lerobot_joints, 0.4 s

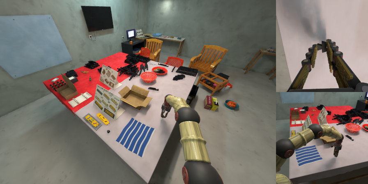R joints -23 52 21 54 0 53 25, 730 305 68, -1 0 -100, 3 100 0, 25. Torso joints 225. Base. Camera 54 241 973, 64 39 -66, 52 -85 0
{"j1.pos": -23.5, "j2.pos": 52.2, "j3.pos": 20.8, "j4.pos": 54.1, "j5.pos": 0.0, "j6.pos": 52.8, "j7.pos": 25.1, "grip.pos": 19, "t1.pos": 224.9, "forward.pos": 0.0, "left.pos": 0.0, "turn_left.pos": 0.0}

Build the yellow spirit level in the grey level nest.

{"j1.pos": -22.7, "j2.pos": 37.0, "j3.pos": 26.4, "j4.pos": 68.5, "j5.pos": 0.0, "j6.pos": 48.3, "j7.pos": 51.8, "grip.pos": 12, "t1.pos": 225.0, "forward.pos": 0.2, "left.pos": -0.1, "turn_left.pos": 0.0}
